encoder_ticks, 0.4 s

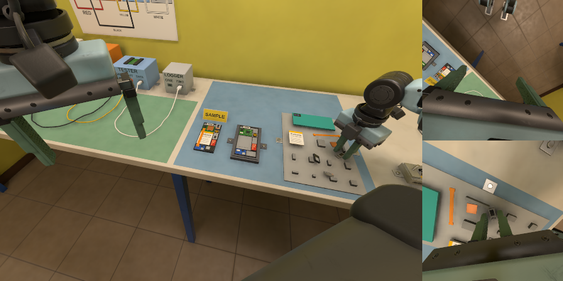R joints 71 96 -56 106 90 -78 -77, 373 -554 23, 0 0 -100, -100 1 0, 22. L joints 144 19 -88 98 -64 97 -99, 431 33 263, 0 0 -100, 0 100 0, 110. Torso joints 397. Base. Camera 191 -34 454, 64 -30 -71, -42 -91 0
2861,3136,1415,3256,3077,1163,1167,22,3683,2259,1047,3158,1321,3146,922,110,397,0,0,2048

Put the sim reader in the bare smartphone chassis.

2855,3134,1410,3255,3073,1174,1167,22,3683,2259,1047,3158,1321,3146,922,110,397,0,0,2048
